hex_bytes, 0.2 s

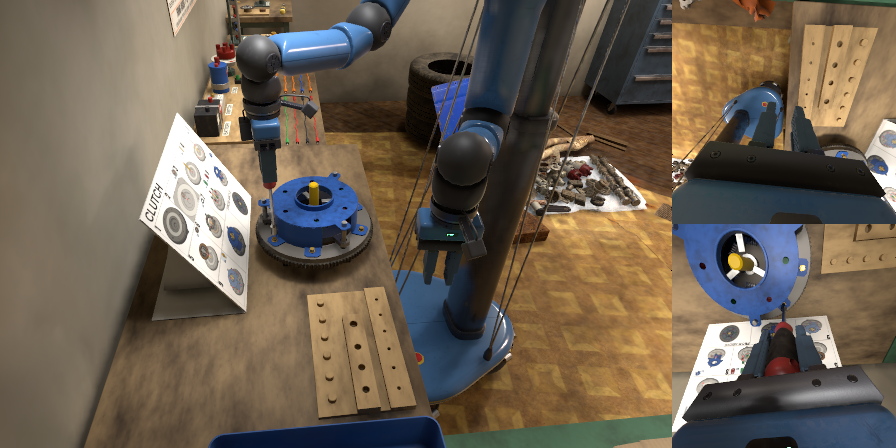R -129 484 772, 0 100 0, 23 0 -97, 33. L 181 540 540, -1 100 -2, -100 -1 4, 24. Base. Camera 742, 1 63 78, 100 -1 0

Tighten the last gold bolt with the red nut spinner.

81D8467FD80E7F02D2FFF800800800800800800BE3800800800
